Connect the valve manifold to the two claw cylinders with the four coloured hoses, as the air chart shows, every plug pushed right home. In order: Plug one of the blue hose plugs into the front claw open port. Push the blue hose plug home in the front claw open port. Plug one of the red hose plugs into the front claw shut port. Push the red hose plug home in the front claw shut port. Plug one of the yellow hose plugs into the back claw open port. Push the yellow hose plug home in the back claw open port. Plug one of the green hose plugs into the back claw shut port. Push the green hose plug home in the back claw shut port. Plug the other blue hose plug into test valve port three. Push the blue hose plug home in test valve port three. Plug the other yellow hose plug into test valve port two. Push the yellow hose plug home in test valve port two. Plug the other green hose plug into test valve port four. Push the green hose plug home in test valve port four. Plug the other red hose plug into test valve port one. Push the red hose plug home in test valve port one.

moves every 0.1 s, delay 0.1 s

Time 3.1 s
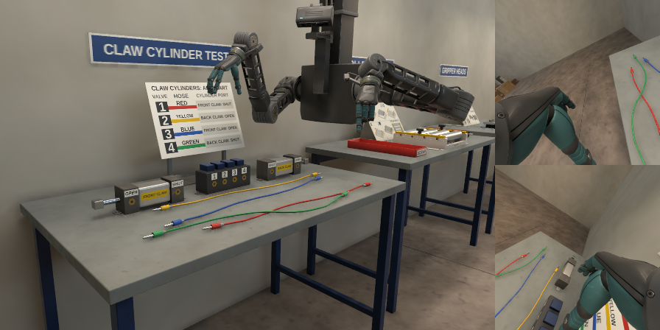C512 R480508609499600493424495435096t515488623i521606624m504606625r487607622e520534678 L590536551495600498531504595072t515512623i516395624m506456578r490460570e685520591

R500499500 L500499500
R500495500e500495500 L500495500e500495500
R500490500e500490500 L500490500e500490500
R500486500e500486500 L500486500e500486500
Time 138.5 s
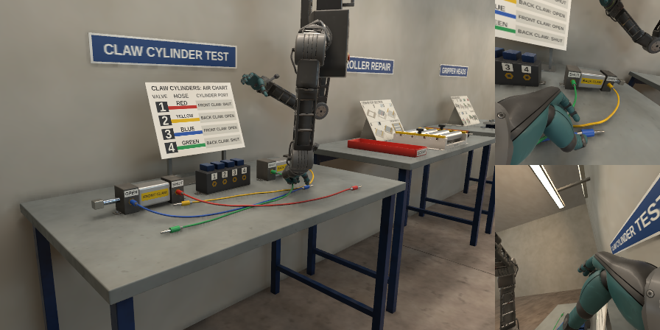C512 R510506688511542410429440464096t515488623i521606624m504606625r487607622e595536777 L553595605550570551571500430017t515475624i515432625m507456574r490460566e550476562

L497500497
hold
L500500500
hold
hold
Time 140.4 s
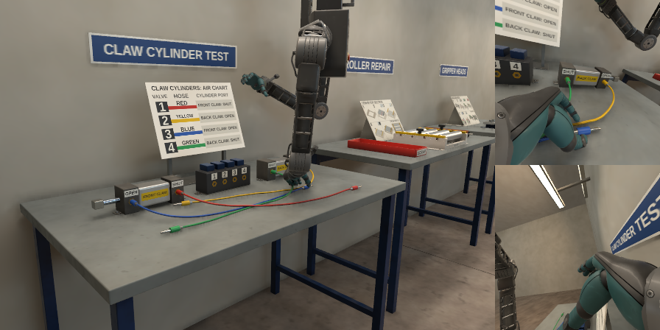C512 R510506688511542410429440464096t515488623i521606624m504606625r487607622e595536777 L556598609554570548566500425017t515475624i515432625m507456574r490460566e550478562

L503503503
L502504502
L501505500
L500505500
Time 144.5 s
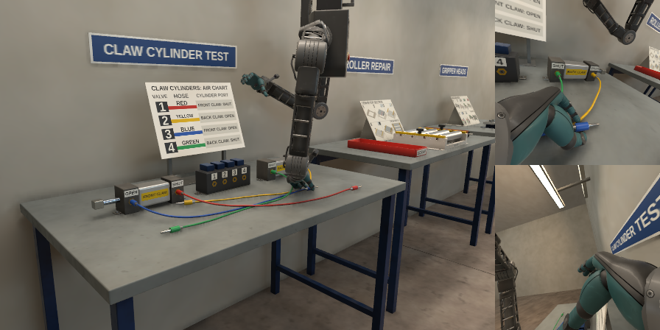C512 R510506688511542410429440464096t515488623i521606624m504606625r487607622e595536777 L560600605561570538553500415010t515470624i515435626m507456574r490460566e550481563

Lt500497500
Lt500497500i500502499
L501502500499500500500t500497500
Lt500497500
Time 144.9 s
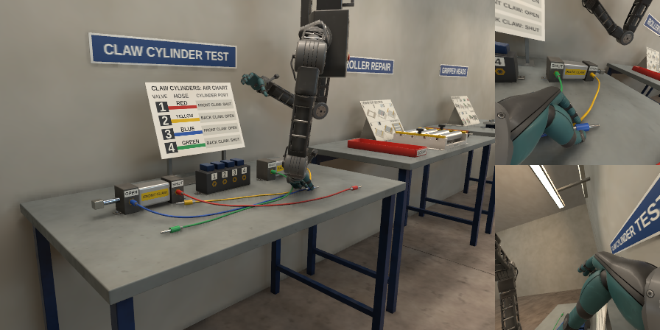C512 R510506688511542410429440464096t515488623i521606624m504606625r487607622e595536777 L560600605561569538552500415006t515467624i515436626m507456574r490460566e550481563

Lt500497500
L501501499t500497500
Lt500497500
Lt500499500
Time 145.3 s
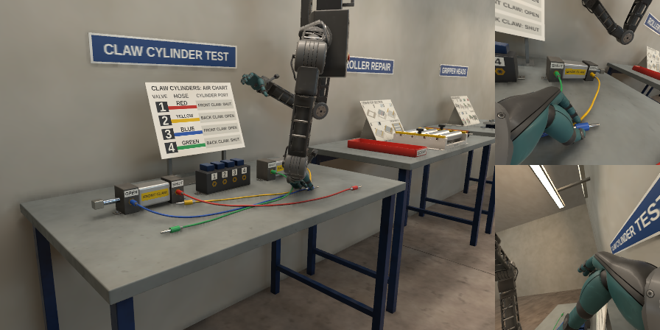C512 R510506688511542410429440464096t515488623i521606624m504606625r487607622e595536777 L560600605561570538552500415003t516464624i515436626m507456574r490460566e550481563

L501499500t500492498i501512497m500501499r500500499
L501498500t501484494i503520493m500500497r500500497
L500500500t501483493i503521493
L499502500t501488496i502513496m500500497r500500497
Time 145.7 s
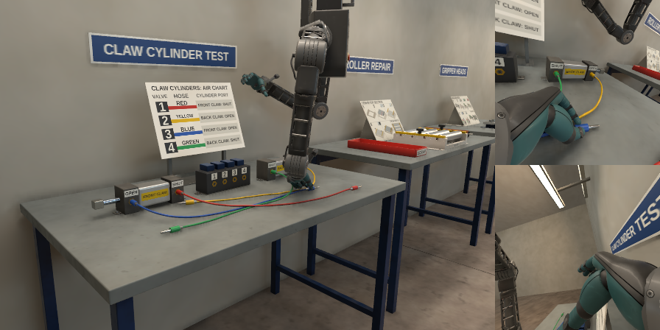C512 R510506688511542410429440464096t515488623i521606624m504606625r487607622e595536777 L561600605561570537552500415000t516460623i516442624m507456573r490460564e550481563

L500504500t499497499i501504499m500500497r500500497
Lt498499499i500502499
Lt498502500i500499500m500500499r501500500
Lt497509501i499494501m499500502r500500503
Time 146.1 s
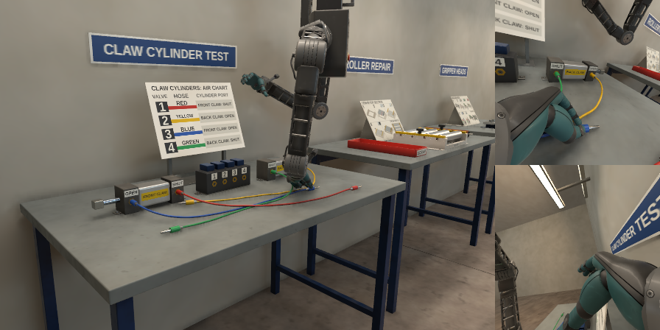C512 R510506688511542410429440464096t515488623i521606624m504606625r487607622e595536777 L561600605561569538552500415000t518460623i516443624m507456569r490460561e550481563

Lt497513501i499491501m499501504r500500505
Lt497513501i499491501
Lt498509501m500500502
Lt499503500m500500501
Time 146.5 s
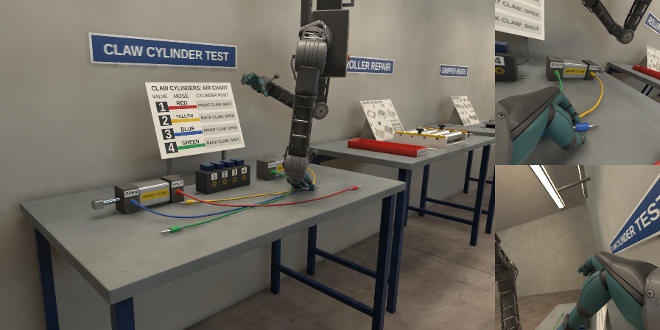C512 R510506688511542410429440464096t515488623i521606624m504606625r487607622e595536777 L561601605561570537552499415014t515473624i516433625m506457573r490460566e550481563

Lm500500501
Lt500499500
hold
hold
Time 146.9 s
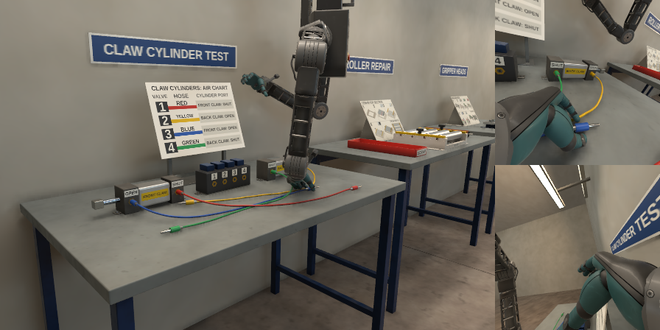C512 R510506688511542410429440464096t515488623i521606624m504606625r487607622e595536777 L561601605561570537552500415014t514474624i515432625m506457574r490460566e550481563

hold
L500501500
L500502501
L500502501500499500500
L500503500
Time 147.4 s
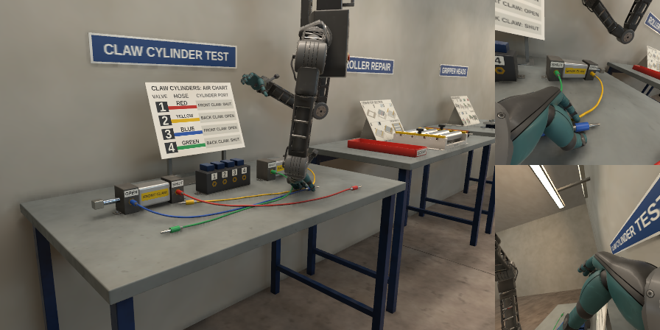C512 R510506688511542410429440464096t515488623i521606624m504606625r487607622e595536777 L561601605561570537552500415014t515473624i515433625m506457574r490460566e551482563

L501505500i499500500
L500500500
hold
hold
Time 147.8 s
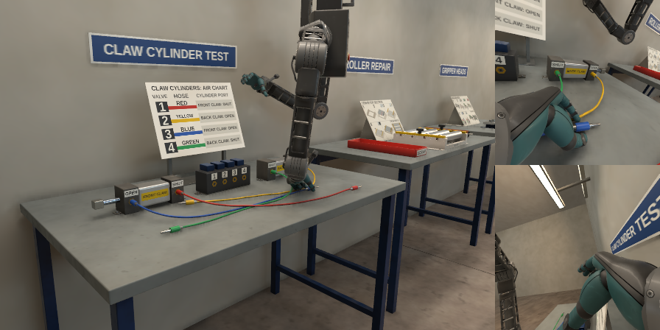C512 R510506688511542410429440464096t515488623i521606624m504606625r487607622e595536777 L561601605561570538553500415014t515473624i516433625m506457574r490460566e551482563

hold
Li499499500
hold
hold
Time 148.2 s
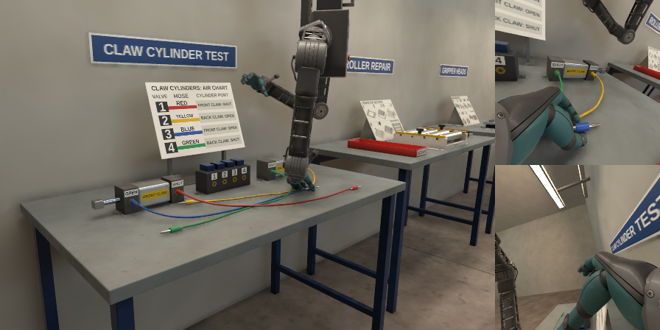C512 R510506688511542410429440464096t515488623i521606624m504606625r487607622e595536777 L561601605561570538553500415014t515473624i515433625m506457574r490460566e551482563

Lt500495500i499504500
L500501501i500504500
Lt500495500i500505500
Lt500496500i500506500
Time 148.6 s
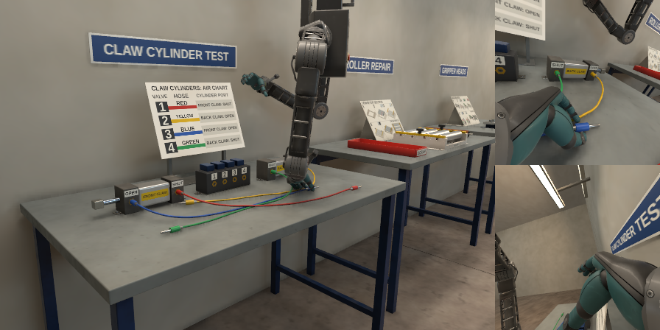C512 R510506688511542410429440464096t515488623i521606624m504606625r487607622e595536777 L560601605561570538553500415010t515470624i515434626m506457574r490460566e551482563

Lt500496500i500506500
L501500500t500496500i501506500
Lt500495499i501507498
Lt501483494i503519493m500500497r500500497
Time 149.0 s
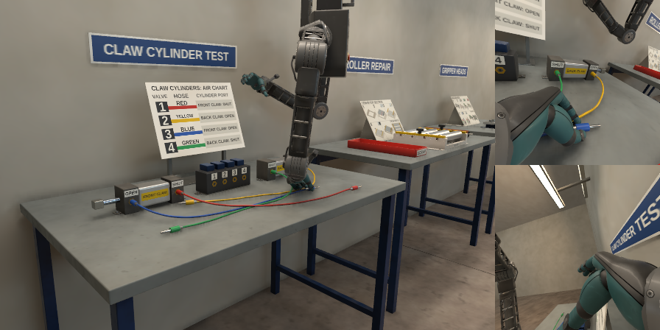C512 R510506688511542410429440464096t515488623i521606624m504606625r487607622e595536777 L561601605561570538553500415004t515467625i515439626m506457574r490460566e551482563

L500499500
L499490499500497500500t501484495i503516495m500500497r500500497
L497481498500492500500m500500497r500500497
L494476496500488500500m500500497
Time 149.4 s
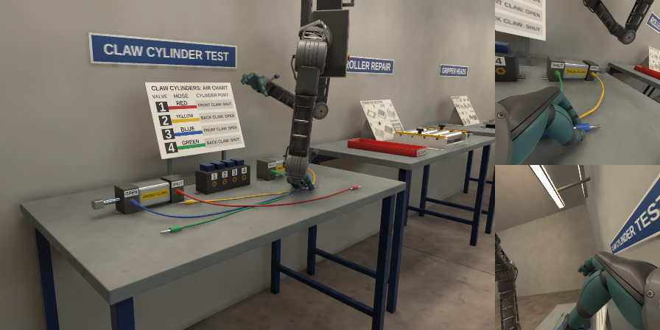C512 R510506688511542410429440464096t515488623i521606624m504606625r487607622e595536777 L560600605560570539554500416002t515466624i516441626m506456571r490460563e550480563

L490475495500486499500i502516494m500500497r500500497
L486477494500484499500t502483494i502518493m500500497r500499497
L483480494501483500500t502485495i502516494m500500497
L482484493501482500500t502483494i503517493m500500497r500499497
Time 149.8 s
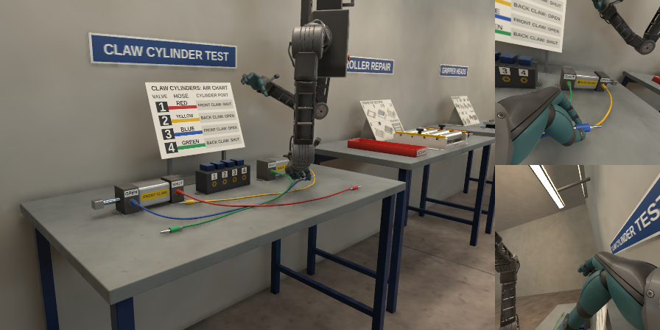C512 R510506688511542410429440464096t515488623i521606624m504606625r487607622e595536777 L556589603552570550570499429002t515466624i516441626m506456568r490459560e547469561

L481487493501482500500m500500497
L480489493501482500500t502484495i503516494r500499498
L480491493500482499500t501484495m500499498
L479493493500482500500r500499499
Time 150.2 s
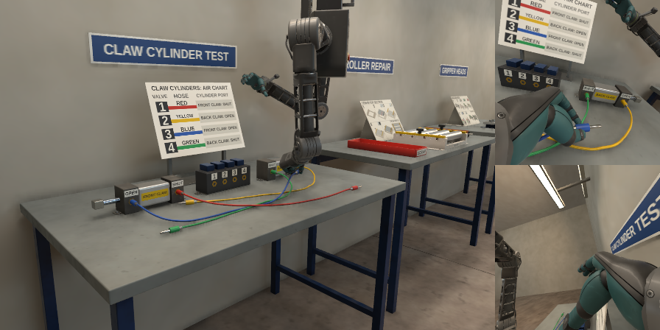C512 R510506688511542410429440464096t515488623i521606624m504606625r487607622e595536777 L547583601537569562586499450003t515466624i516441626m506456564r490458557e545464561

L478495493500482500500
L479496494500482500500
L479497494500482500500
L479499494500482500500
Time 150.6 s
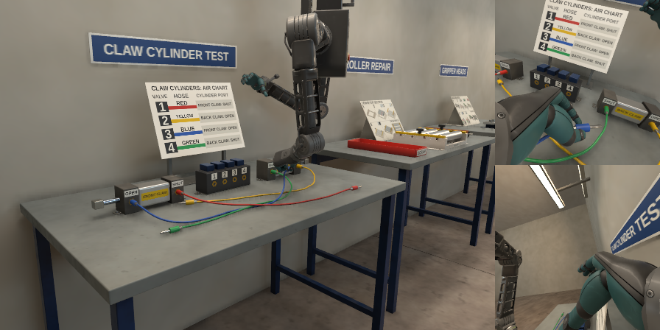C512 R510506688511542410429440464096t515488623i521606624m504606625r487607622e595536777 L536580598517569570598499478003t515466625i516441626m506455563r490457556e543461561

L479500494500482500500
L479501495500482501500
L478501496500482501500
L478502497500482500500
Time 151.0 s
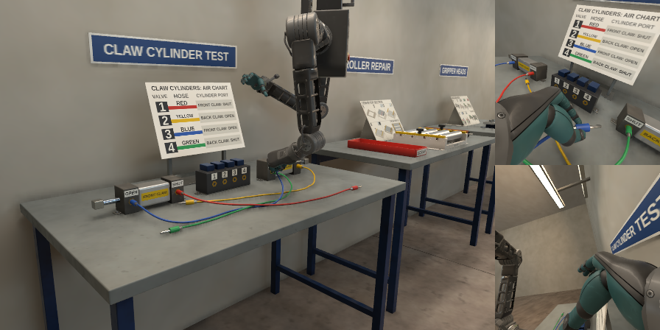C512 R510506688511542410429440464096t515488623i521606624m504606625r487607622e595536777 L526580596497569572600499505003t515466625i516441626m506455563r490457556e543462561

L478504497499482500500
L479505497499482500500
L480506498499482500500
L480508498499482500500
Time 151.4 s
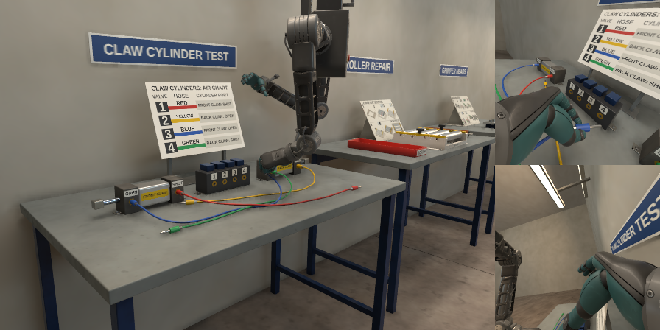C512 R510506688511542410429440464096t515488623i521606624m504606625r487607622e595536777 L516582594478570568595499531003t515466625i516441626m506455563r490457556e544464561

L480509499499482500500
L480511501499482500500
L481513502499482500500
L484514504500484500500
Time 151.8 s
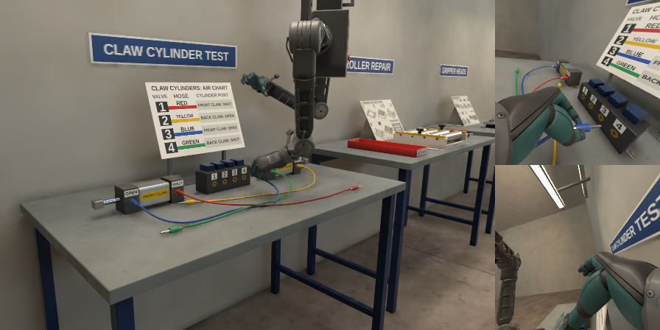C512 R510506688511542410429440464096t515488623i521606624m504606625r487607622e595536777 L507587594461570559583500555003t515466625i516441626m506455563r490457556e547469561

L488514505499487500500
L491512505499490500500
L494510504499493500500
L497506502500496500500
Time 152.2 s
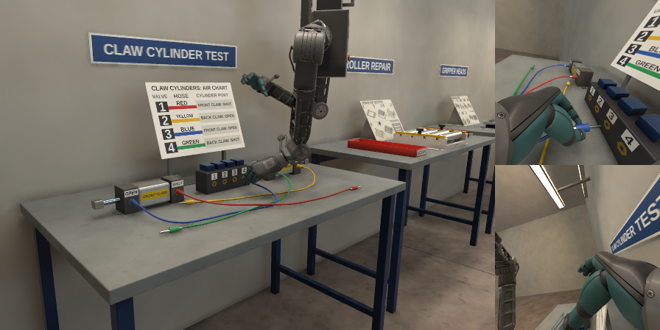C512 R510506688511542410429440464096t515488623i521606624m504606625r487607622e595536777 L502592595451571552573500568003t515466625i516441626m506455563r490457556e549475562

hold
hold
hold
hold
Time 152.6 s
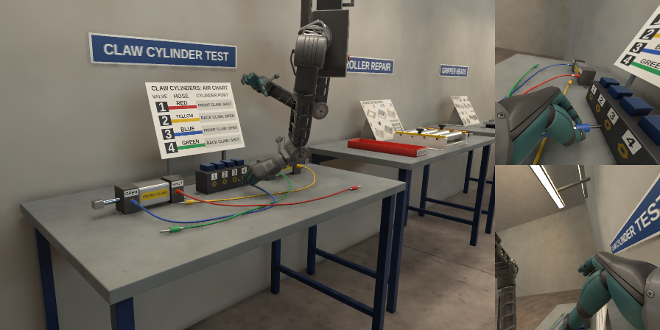C512 R510506688511542410429440464096t515488623i521606624m504606625r487607622e595536777 L501593596450571550570500571003t515466625i516441626m506455563r490457556e550478562

hold
L498499501499499499500
L496499502498498498500
L495499503497498498500
L496499503497498498500
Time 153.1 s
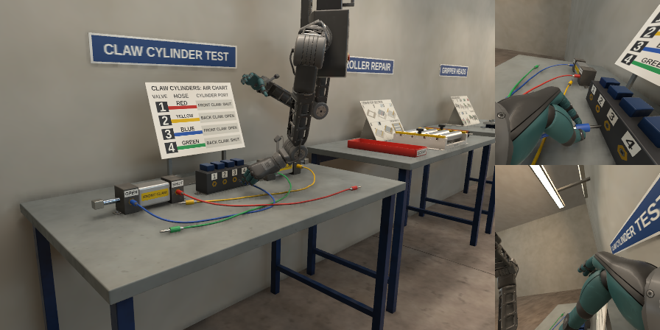C512 R510506688511542410429440464096t515488623i521606624m504606625r487607622e595536777 L500593596450572547569500572003t515466625i516441626m506455563r490457556e549477562

hold
hold
L500500500500499500500
hold
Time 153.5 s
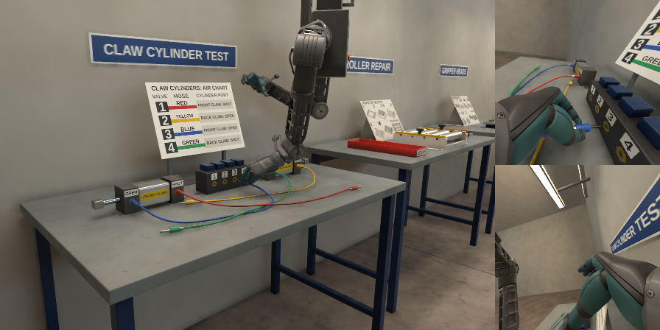C512 R510506688511542410429440464096t515488623i521606624m504606625r487607622e595536777 L499593597450574545568501574003t515466625i516441626m506455563r490457556e549477562

hold
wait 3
L500500501
L498500502i502515495
L497500503
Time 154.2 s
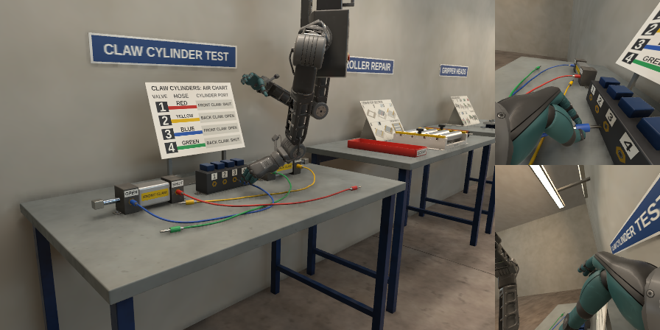C512 R510506688511542410429440464096t515488623i521606624m504606625r487607622e595536777 L499593597450574545567501574003t514466625i516441626m506455563r490457556e549477562

L496500504
L496500504
L496500504
L496500504
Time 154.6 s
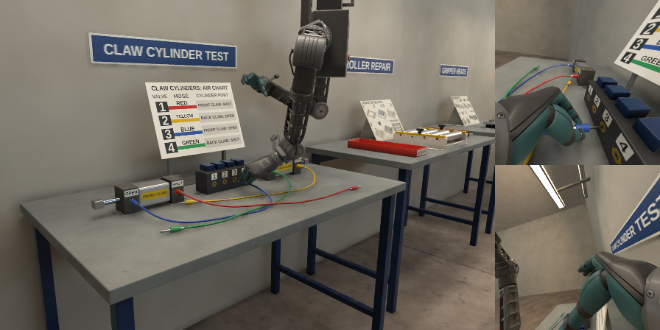C512 R510506688511542410429440464096t515488623i521606624m504606625r487607622e595536777 L497593599450574545567501574003t514466624i516441626m506455563r490457556e549478562

L497500504
hold
hold
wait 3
L497500502
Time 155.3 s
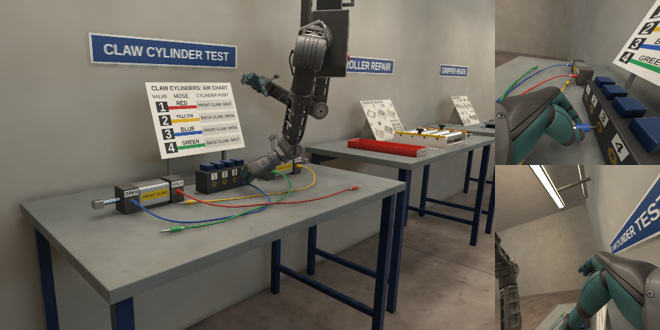C512 R510506688511542410429440464096t515488623i521606624m504606625r487607622e595536777 L496593600450574545567501574003t514466624i516441626m506455563r490457556e549479562

L495501504t502483494i503517493
L495501505
L495501504
L495500506t503480493i502520492
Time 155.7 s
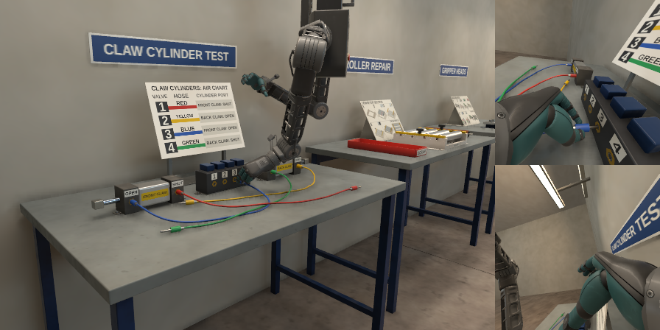C512 R510506688511542410429440464096t515488623i521606624m504606625r487607622e595536777 L495594601450574544567501574002t513465624i517441626m506455563r490457556e549480563

L495499507t504477491i502523490
L494498507t506474489i504526488
L494498507t507472487i503529486
L495500506t510470486i501530485
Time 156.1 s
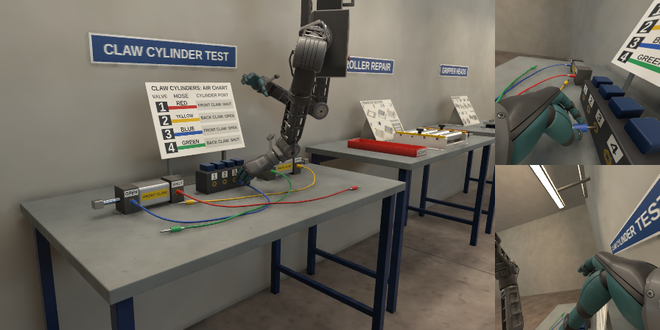C512 R510506688511542410429440464096t515488623i521606624m504606625r487607622e595536777 L494593602450574544567501574000t510463623i519442625m506455563r490457556e549480563

Lt512468485i505531484
hold
Lt514468484
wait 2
L499501501
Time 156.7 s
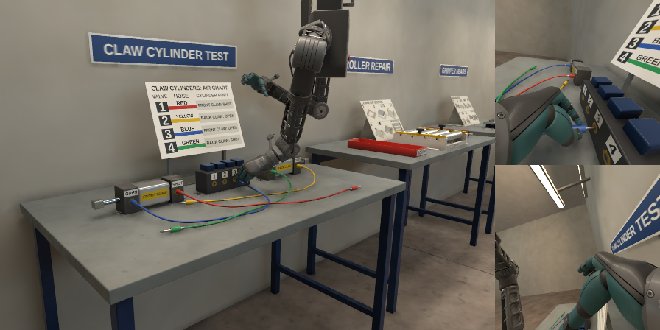C512 R510506688511542410429440464096t515488623i521606624m504606625r487607622e595536777 L494593602450575544567501574000t509463623i517443625m506455563r490457556e549480563

L501501499
L502501499
L501500499
L500499501t513468484i505530484
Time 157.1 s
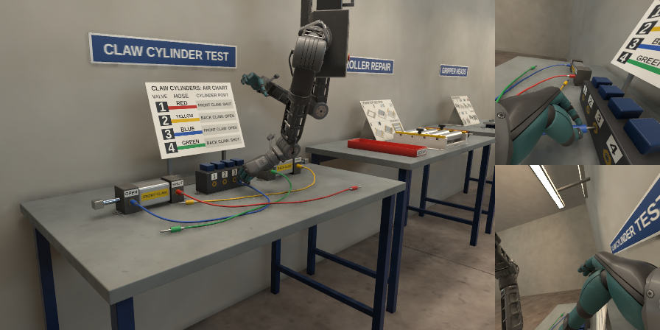C512 R510506688511542410429440464096t515488623i521606624m504606625r487607622e595536777 L495593602450574545567501574000t511463623i517443625m506455563r490457556e549479563

L499500502
L497501502t511475489i504524489m500500499r500499500
L497505503t499487495i502516493
L497504504t498492497i502510496m500500501r500500501
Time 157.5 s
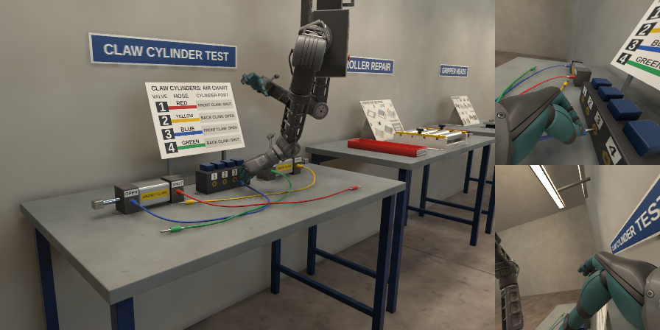C512 R510506688511542410429440464096t515488623i521606624m504606625r487607622e595536777 L494592602450574545567501574000t519457622i519448624m506455562r490457556e549479563

L497502505t497498500i499505498m500501503r500501503
L497500504t497499500i495501499m500501505r500502504
Li498502499m500501505r500502504
Lm500500504r500501503
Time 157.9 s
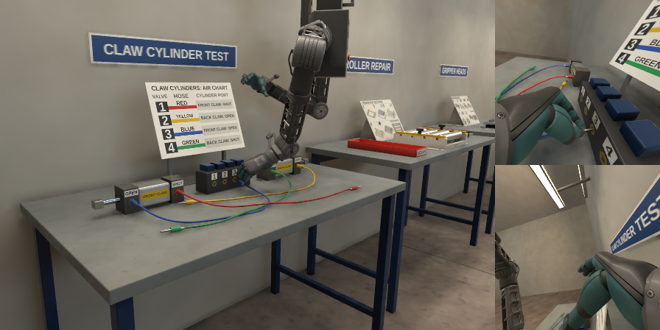C512 R510506688511542410429440464096t515488623i521606624m504606625r487607622e595536777 L493592603450574545567501574000t516460623i517447624m506456566r490458559e549479563

hold
L500503502
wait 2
L500503501
L501504500m500500501r500500501
Lt500501500i500499500m500500502r500501502
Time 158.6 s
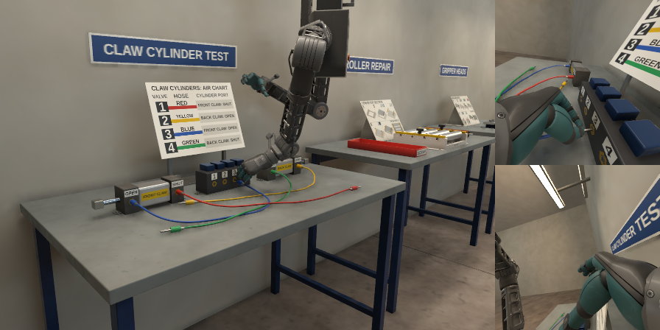C512 R510506688511542410429440464096t515488623i521606624m504606625r487607622e595536777 L493592603450574545567501574000t516460623i517447624m506456569r490459561e549479563

Lt499509501i499491501m500500502r500501503
Lt498514501i498486501m500500502r500501504
Lt498514501i498485501m500500502
Lt499509500m500500502
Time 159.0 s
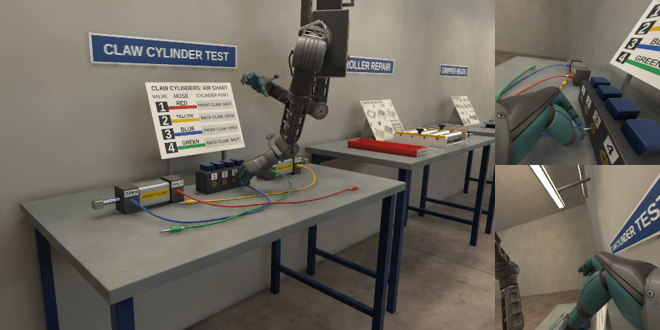C512 R510506688511542410429440464096t515488623i521606624m504606625r487607622e595536777 L494593603450574545567501574005t516467624i516440625m506456572r490460565e549480563

Lt500503500i500497500m500500502
hold
L501499499i500501500
L507496492t500499500
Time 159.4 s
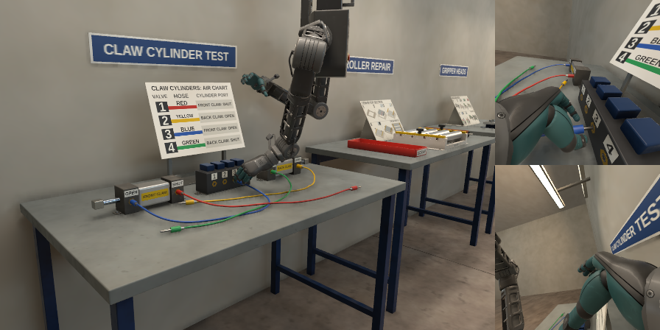C512 R510506688511542410429440464096t515488623i521606624m504606625r487607622e595536777 L494593603450574545567501574017t515475624i515431625m506456574r490460566e549480563

L514493484
L518491479
L517491481
L511495489
